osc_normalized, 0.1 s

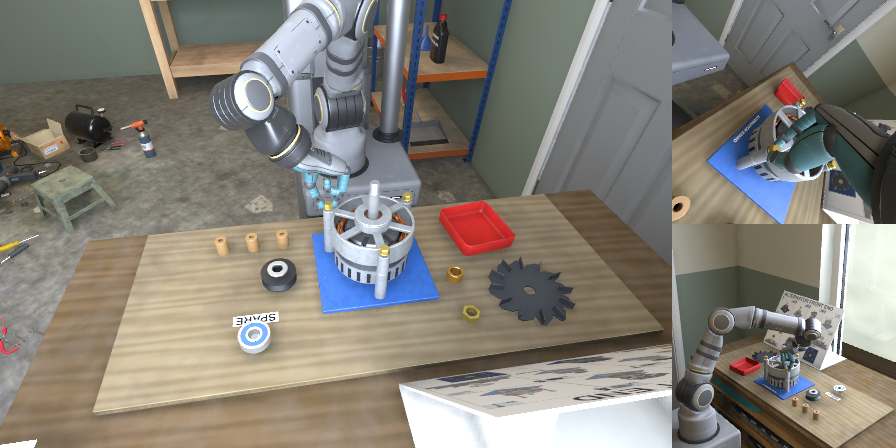R 419 -73 130, 0 0 -100, -3 100 0, 2, tips 14 28 104, 14 49 106, 6 38 53. Base. Camera 913 -127 527, -74 10 -67, 14 99 -1

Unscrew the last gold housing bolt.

[0.004, 0.002, 0.003, -0.001, 0.002, -0.200, 0.98, 0.000, -0.023, 0.006, -0.001, 0.025, 0.009, 0.000, 0.000, 0.000, 0.000, 0.000, 0.000]
